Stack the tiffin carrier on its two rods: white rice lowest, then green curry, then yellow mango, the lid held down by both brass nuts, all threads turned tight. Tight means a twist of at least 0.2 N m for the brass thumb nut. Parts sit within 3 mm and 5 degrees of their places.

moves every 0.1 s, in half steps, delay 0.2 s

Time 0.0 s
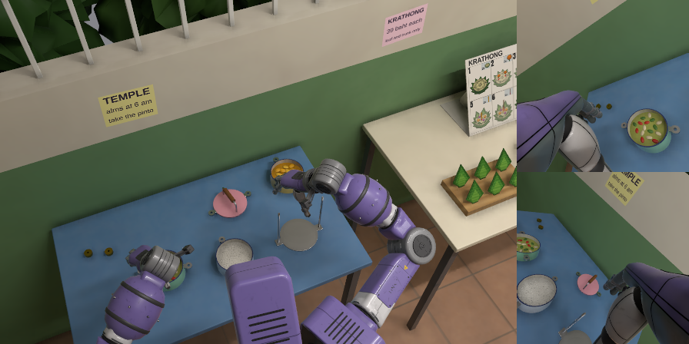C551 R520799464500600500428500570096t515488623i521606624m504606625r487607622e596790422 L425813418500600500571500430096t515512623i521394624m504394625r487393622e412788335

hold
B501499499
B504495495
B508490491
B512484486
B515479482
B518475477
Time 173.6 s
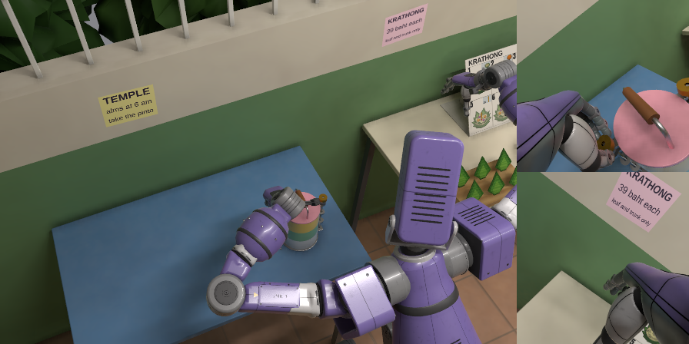C551 R659799563500600500460500591096t515488623i521606624m504606625r487607622e699770476 L512827474500600500532500405018t514470624i524438625m506437624r490459561e477791389

L500500500500578500500t502470488i498514495m500512495r500499497e502508474
L500500500500592500500t500472489r500499498
L502500500500598500500t500473489i497513495m499511495
L502502500500602500500t500474490r500499499
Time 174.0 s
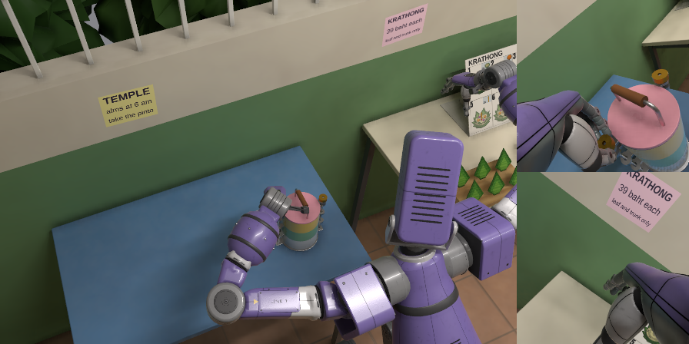C551 R659799563500600500460500591096t515488623i521606624m504606625r487607622e699769476 L512826474500600500494500400018t517470624i524438625m506438624r490458557e477793384

Re498500500 L500502500500604500500t499475491i498512496m499510496e498496549
L500500500500602500500i499513496m500510496
L501500502500604500500t499473490
L501502502500602500500i498514495m500511495
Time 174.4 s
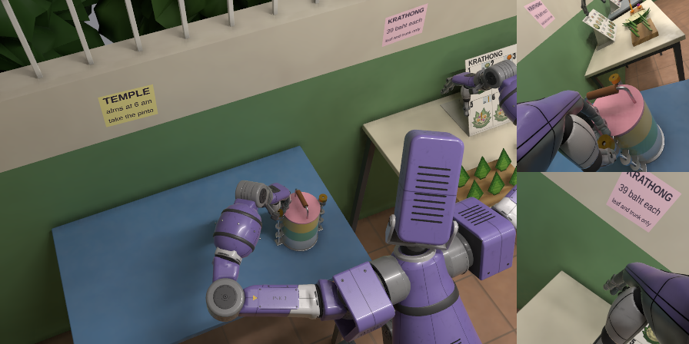C551 R659799563500600500460500591096t515488623i521606624m504606625r487607622e699769476 L512827474500600500430500428018t517470624i523437625m505438624r490457556e477794389

L502502500500604500500e512494594
L502500500500604502500t497474490m500510496
L502500500500604502500
L502502500500604502500e528492587
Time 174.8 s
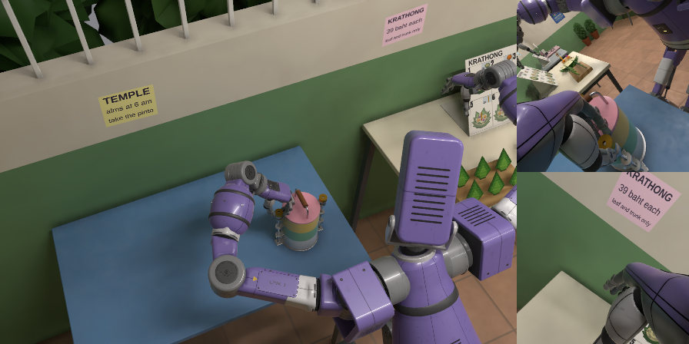C551 R659799563500600500460500591096t515488623i521606624m504606625r487607622e699769476 L512827474501600500400501493018t518470624i524437625m505438624r490457556e478793406

L502502500500606502500e532480580
L502500500499600504500t496475490i498513495m501509496e536448562
L502500500499594504500e539416542
L500500500499586504500t494474490e541410533
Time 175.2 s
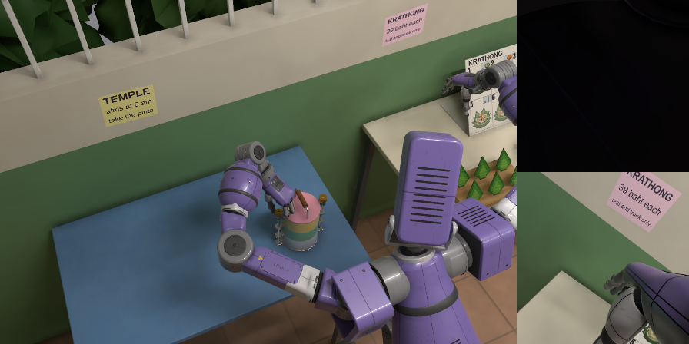C551 R659799563500600500460500591096t515488623i521606624m504606625r487607622e699770476 L512827474501600501421501561018t518470624i524437625m505438624r490457556e483791422

L500500500500574502500t494473489i497515495e538428523
L498500500500552502500t494472489m499510496e527452515
hold
Lt493472489
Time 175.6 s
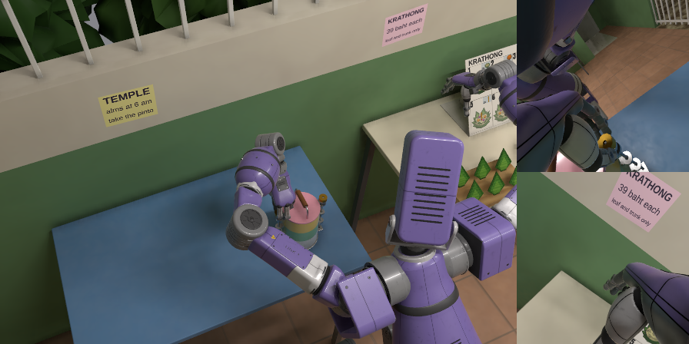C551 R659799563500600500460500591096t515488623i521606624m504606625r487607622e699769476 L512827474501600500469500595018t519470624i524436625m506438624r490457556e491776430

Lt493473489
hold
hold
Lt492474489
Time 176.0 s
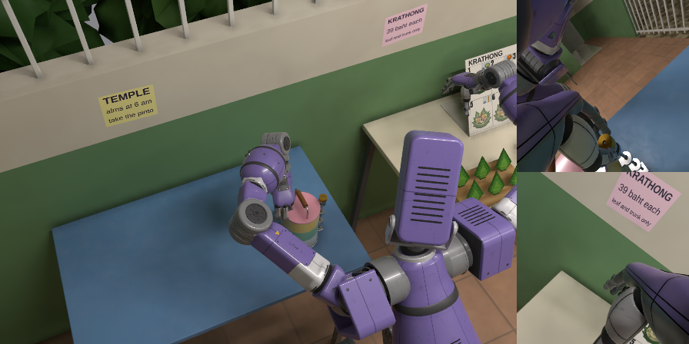C551 R659799563500600500460500591096t515488623i521606624m504606625r487607622e699769476 L512827474501600500479500598018t518470624i523436625m505438625r490457556e492773431

hold
hold
Lt496483494i499510497m500507497
Lt499496499i500502499m500502499
Lt501500500i500499500m500499500
